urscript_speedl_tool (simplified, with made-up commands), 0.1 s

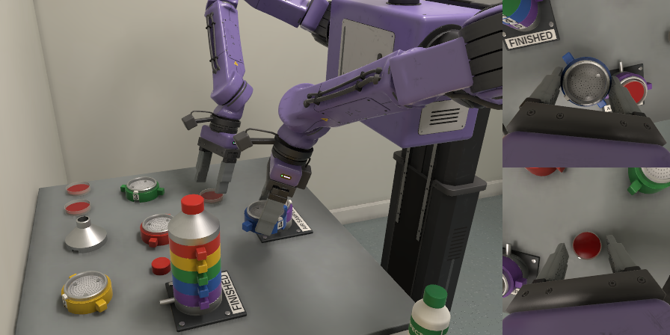R -90 489 940, -23 95 -22, -68 0 74, 66. L 27 446 732, -31 95 2, 6 0 100, 77. Base. Camera 1331, 0 43 90, 100 0 0

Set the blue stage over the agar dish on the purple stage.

right: speedl(in_tool([0.000, 0.000, 0.000, 0.00, 0.00, 0.00]), a=5)
right: rq_move(77)
left: speedl(in_tool([0.016, 0.046, -0.028, 0.22, -0.01, -0.66]), a=5)
left: rq_move(64)
set_base([0.000, 0.000, 0.00])
